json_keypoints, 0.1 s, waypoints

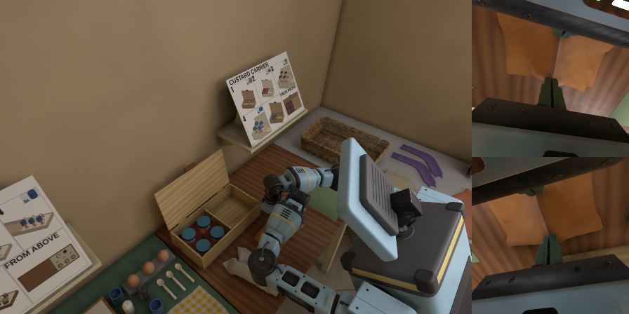R 574 -6 55, -7 -1 -100, -1 100 -1, 2. L 483 -11 55, 8 0 -100, 2 -100 0, 2. Base. Camera 132 733 1141, 51 -57 -65, -74 -67 0
{"right": {"points": [581.7, -5.3, 174.6, 573.7, -17.3, 54.9, 573.4, 4.8, 54.8]}, "left": {"points": [473.9, -10.8, 174.5, 483.3, -21.8, 54.9, 482.9, 0.2, 54.8]}, "base": [0.0, 0.0, 0.000]}

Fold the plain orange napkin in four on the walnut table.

{"right": {"points": [581.5, -5.8, 186.9, 573.7, -19.1, 67.2, 573.4, 6.4, 67.1]}, "left": {"points": [472.9, -10.0, 186.0, 482.8, -20.0, 66.4, 482.3, 0.0, 66.3]}, "base": [0.1, 0.0, 0.000]}
